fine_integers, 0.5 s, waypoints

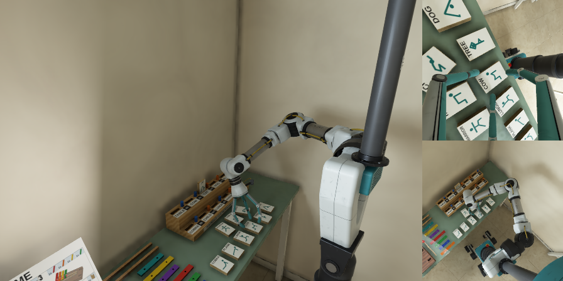R 427 -127 40, -41 -8 -91, -61 76 21, 73, tips 0 -43 199, 37 21 200, -38 22 199. Base. Camera -147 762 847, 64 -68 -35, -73 -68 0
42730,-12748,3967,9474,-25412,-1007,7343,0,-4317,19926,3720,2116,19953,-3750,2178,19941,0,0,0

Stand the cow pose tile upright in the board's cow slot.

42780,-12795,2151,9449,-25408,-907,5290,0,-3590,19946,2959,1763,19962,-3149,1791,19959,-8,11,-2
